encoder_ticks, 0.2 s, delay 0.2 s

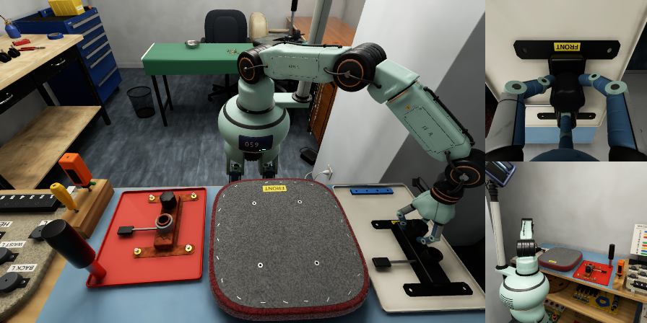R joints -42 66 51 -6 57 -15, 506 459 57, 5 0 -100, 49 87 3, 42, tips 0 -27 146, 26 15 146, -27 15 146. Torso joints 312. Base. Camera 866 -80 679, -73 2 -68, 2 100 1
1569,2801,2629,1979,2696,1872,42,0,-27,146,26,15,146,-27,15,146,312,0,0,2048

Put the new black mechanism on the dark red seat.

1541,2697,2793,1858,2566,1985,27,0,-2,134,-6,-3,127,6,-3,127,312,0,0,2048
